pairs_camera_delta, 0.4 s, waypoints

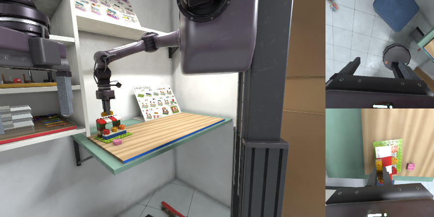R -306 20 868, 4 98 18, 78 8 -62, 14. L -203 11 257, 4 98 18, 19 -18 97, 110. Base. Camera 308, -4 -98 -17

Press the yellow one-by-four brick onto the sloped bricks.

R: position x=+1 y=+8 z=+2 rotation rx=+0.0 ry=-0.6 rz=+0.3 grip=-14 | L: position x=+0 y=+0 z=+0 | base forward=+0 left=+0 turn_left=+0.0
